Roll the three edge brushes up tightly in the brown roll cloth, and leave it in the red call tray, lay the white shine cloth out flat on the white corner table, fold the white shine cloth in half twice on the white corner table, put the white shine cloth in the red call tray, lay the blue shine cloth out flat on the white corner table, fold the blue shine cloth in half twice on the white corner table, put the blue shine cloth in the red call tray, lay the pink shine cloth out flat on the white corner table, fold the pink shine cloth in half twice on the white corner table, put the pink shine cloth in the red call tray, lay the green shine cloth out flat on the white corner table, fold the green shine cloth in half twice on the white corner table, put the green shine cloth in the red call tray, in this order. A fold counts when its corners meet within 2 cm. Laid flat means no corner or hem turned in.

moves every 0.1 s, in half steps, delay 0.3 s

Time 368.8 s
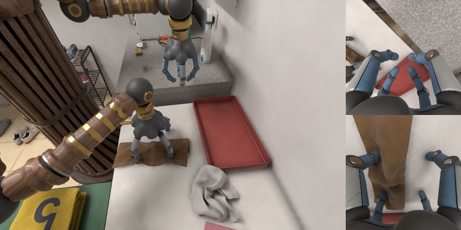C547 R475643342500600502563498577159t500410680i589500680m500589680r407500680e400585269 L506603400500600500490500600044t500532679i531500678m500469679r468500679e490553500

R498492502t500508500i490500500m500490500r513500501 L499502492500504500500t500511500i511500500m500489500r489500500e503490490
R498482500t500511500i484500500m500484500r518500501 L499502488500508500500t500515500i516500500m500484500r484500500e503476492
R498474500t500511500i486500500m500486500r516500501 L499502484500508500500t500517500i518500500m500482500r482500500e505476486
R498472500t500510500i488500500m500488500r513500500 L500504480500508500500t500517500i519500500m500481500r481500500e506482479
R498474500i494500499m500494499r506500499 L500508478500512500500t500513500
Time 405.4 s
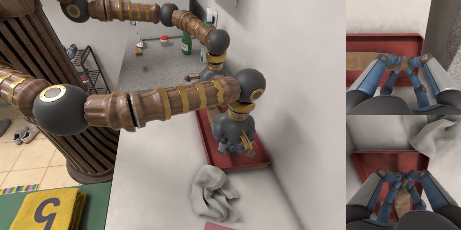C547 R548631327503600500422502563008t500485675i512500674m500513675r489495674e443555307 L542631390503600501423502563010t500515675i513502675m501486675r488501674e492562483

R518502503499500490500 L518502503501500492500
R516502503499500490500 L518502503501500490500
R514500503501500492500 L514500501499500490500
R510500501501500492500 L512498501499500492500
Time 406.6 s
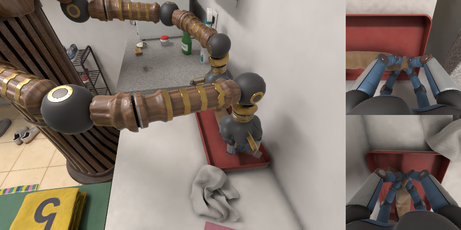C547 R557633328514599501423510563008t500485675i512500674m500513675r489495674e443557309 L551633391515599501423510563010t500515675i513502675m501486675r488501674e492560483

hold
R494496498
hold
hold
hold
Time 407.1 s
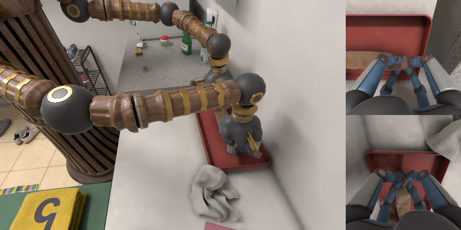C547 R557633328514599501423510563008t500485675i512500674m500513675r489495674e443557308 L551633390515599501423510563010t500515675i513502675m501486675r488501674e492560483

R498498500
hold
hold
hold
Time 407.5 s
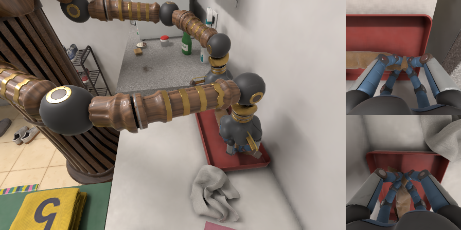C547 R557633328514599501423510563008t500485675i512500674m500513675r489495674e443557308 L551633390515599501423510563010t500515675i513502675m501486675r488501674e492560483

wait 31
R498498500 L500498500
R502500500 L502500500502500498500
R504502502502500498500 L504502500
R506504502502500496500 L506502502500500496500
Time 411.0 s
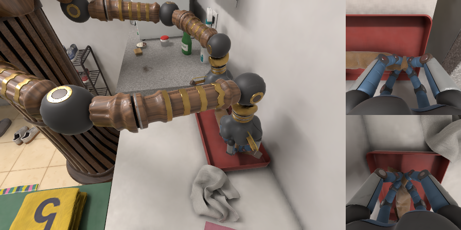C547 R557633328514599501423510563008t500485675i512500674m500513675r489495674e443557308 L551633390515599501423510563010t500515675i513502675m501486675r488501674e492560483

R506502500500500496500 L508502501
R506502502500500496500 L506502502500498496500
R506502502500500496500 L506502502
R506502502500498496500 L506502502500500496500
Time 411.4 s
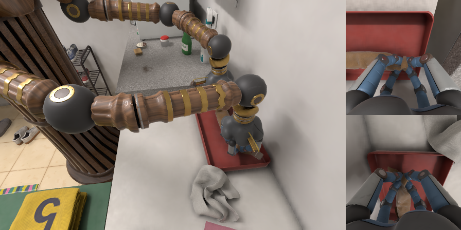C547 R559634328516599502423511563008t500485675i512500674m500513675r489495674e444558310 L552634391516599502423512563010t500515675i513502675m501486675r488501674e492561482

R506502502500498496500 L506502500
R506504502502500496500 L506502500502500496500
R506504500 L508502501502500496500
R504502500500500496500 L508502501500500496500
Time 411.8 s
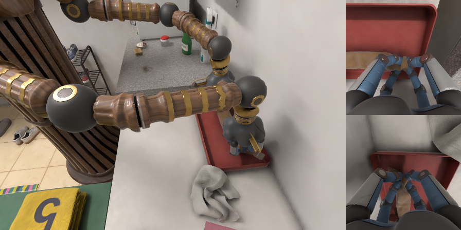C547 R561635328518598502423513562008t500485675i512500674m500513675r489495674e444558311 L554635391519598502423513563010t500515675i513502675m501486675r488501674e492561482

R506500502500500494500 L506502502500500496500
R506502502 L506502502500500496500
R506502502500500496500 L508502501500500496500
R506502502500500496500 L508502501500500496500
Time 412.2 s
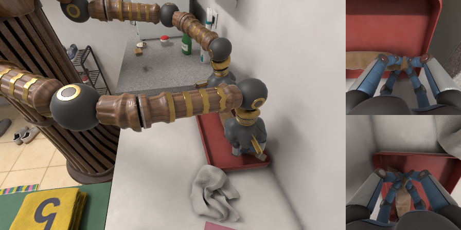C547 R563636329521598502423515562008t500485675i512500674m500513675r489495674e445559312 L557636391521598502424515563010t500515675i513502675m501486675r488501674e492561482

R506500502502500496500 L508502499500500496500
R506500502502500496500 L508502501502498496500
R506500502500500496500 L506502502502498496500
R506502502500500496500 L506502500500500496500
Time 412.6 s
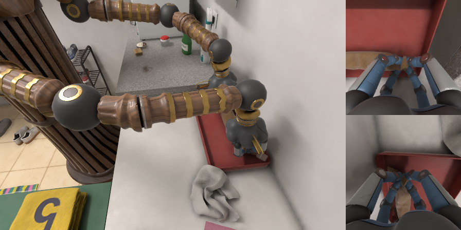C547 R566637329523597502424517562008t500485675i512500674m500513675r489495674e445560314 L559636391524597502424517563010t500515675i513502675m501486675r488501674e492562481

R504502502500500496500 L506502502500500496500
R504502500500500496500 L506502502500500496500
R504500500500500496500 L506500500500500496500
R504500500502500496500 L506500500502500496500
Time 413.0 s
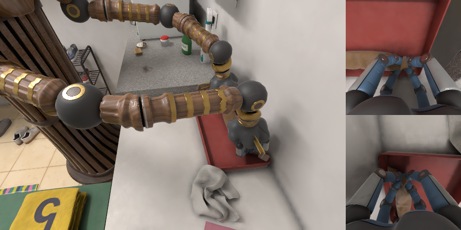C547 R568638329525597503424518562008t500485675i512500674m500513675r489495674e446561315 L561637391526596503424519562010t500515675i513502675m501486675r488501674e492562481

R502502502502500496500 L504502500
R502502502500500496500 L504502500500500496500
R502502500500500496500 L504502500
R500502500 L504502502500500498500
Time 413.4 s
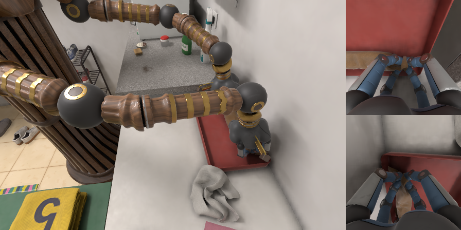C547 R570638329528596503424520562008t500485675i512500674m500513675r489495674e446561316 L563638392529596504425520563010t500515675i513502675m501486675r488501674e492563480

R500502500500500498500 L502502502500500498500
R500500502500500496500 L502500500500500496500
hold
R496498500 L498498500
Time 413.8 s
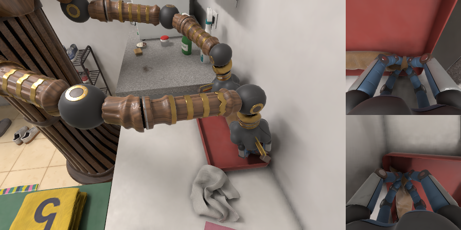C547 R571639329530595503425521562008t500485675i512500674m500513675r489495674e446562316 L565639392530595503425521563010t500515675i513502675m501486675r488501674e492563481

hold
R496498500
hold
hold
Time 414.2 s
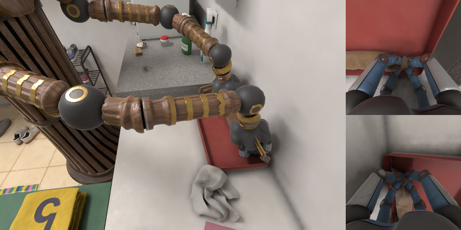C547 R572640329531595503425523562008t500485675i512500674m500513675r489495674e446562316 L565639392531595503425523563010t500515675i513502675m501486675r488501674e492563481

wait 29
R496500500 L498500500
L500502500
R498502500 L500504500
R500504500 L500504500
L500502500
R496500500r518504488 L500500500
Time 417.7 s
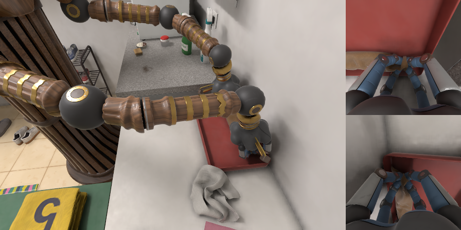C547 R572640329531595503425522562008t500485675i512500674m500513675r489495674e446563316 L565640392531595503425523563010t500515675i513502675m501486675r488501674e492564481

Rt500505496i490500493m500488492r509504493 Lt500495496i489498493m499512492r510499493
Rt500492501i508500501m500507500r491504501 Lt500508501i506498500m499494500r492499501
Rt500482503i520500504m500520503r479504504 Lt500517503i519498504m499482503r480499504
Rt500481504i523500505m500522504r477504505 Lt500518504i521497505m499480504r478499505
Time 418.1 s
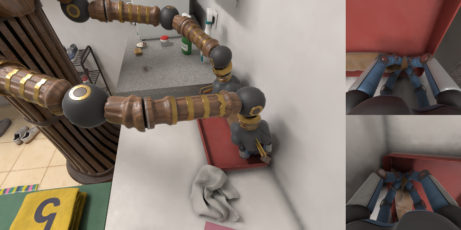C547 R573641330531595503425522562008t500485675i512500674m500513675r489495674e446563317 L566641392531595503425523563010t500515675i513502675m501486675r488501674e492564481

Rt500488503i517500504r481503505 Li518498504m500484504
Rr492502502 Lt500508503i507499502m500493502r493500502
Ri506501502m500505502r498501501 Lt500506502i504500501m500499500
Rm500505502 Lt500506502i503500501
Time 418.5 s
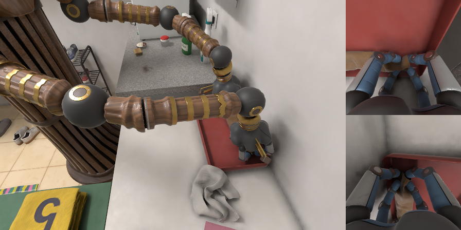C547 R573641329531595503425523562042t500467678i529499677m500529677r470498678e446563317 L566641392532595503425523563040t500529677i530500678m500469678r469500678e492564480

Rt500501500i505501502r501500500 Lt500506502r501500500
Ri505501502m501505503 Lt500507503
Ri506501502 Li503500501
Rm501506503 Lt500507503i503500501
Lt500507503i503500501
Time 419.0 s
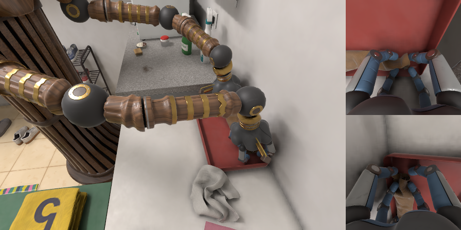C547 R573640329531595503425523562046t500466679i533500678m500532678r466500679e446563318 L566640392531595503425523563047t500532678i534500678m500466679r466500679e492564480

R494504500i505501502 L496504498t500507503
Rm500507502
L494504500t500508503
R492504501m500507503 Li502499501
Re505500512
R492502501 L494502498i502499501
R492498501m501507503 L494498498
R492492501m501507502 L494492498500500500500t500507503i501500501
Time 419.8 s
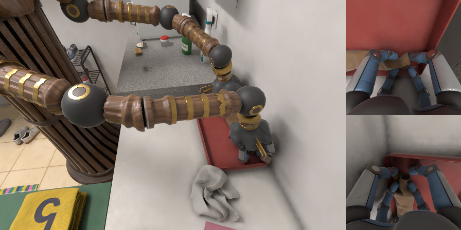C547 R572640329531595503425523562047t500466679i534500679m500533679r466500679e446562317 L566640392531595503425523563047t500533678i535500679m500466679r466500679e492564480

R490486501 L492486499
R490478501i498500500 L492480499t500503501i498500500e503490492
R490474499i496500499m500497499 L492474497t500496499i498500499e503484492
R488474499i496499499m500495498 L490474497t500494498
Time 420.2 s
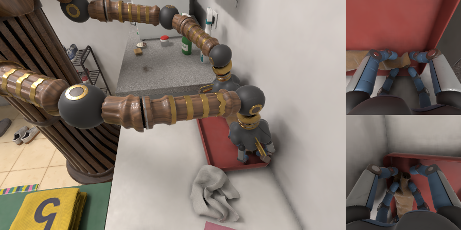C547 R572639329531595503425523562052t500466679i538501680m500538681r466500679e445561315 L565639392531595504425522563053t500539681i536500680m500466679r466500679e492563481

R488474499m500494498 L490476499t500494498
R486474497502502502500 L488476499
R482476495502504502500 L484474495500500502500
R475474494502506502500 L480474496
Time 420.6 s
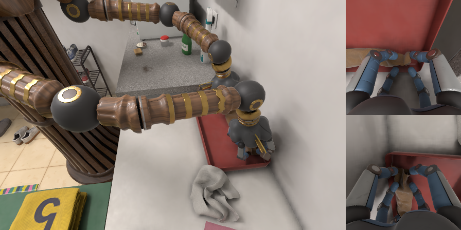C547 R570634329531595503425523562050t500466679i535500679m500536680r466500679e444559311 L563634391531595503425522563050t500536680i534500679m500466679r466500679e492560482

R471472488502508504500e493482483 L475474494500500504500
R467470485502512504500e494484480 L469472494
R465468483504514506500e488488479 L467468495500500504500
R461470483504514506500 L465468495500500506500
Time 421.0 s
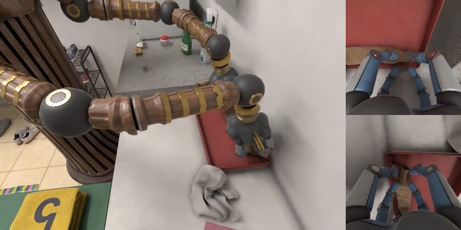C547 R566629328530595503427521566048t500466679i534500679m500534679r466500679e441556304 L560629391530595503425522563048t500534679i534500679m500466679r466500679e493558482

R460470481504514506500 L463470493500502506500
R460470481504516506500 L463472493500502506500
R460470481505516508500 L463470493500500506500e502486494
R463472483505514508500 L465472493498500506500e502488494
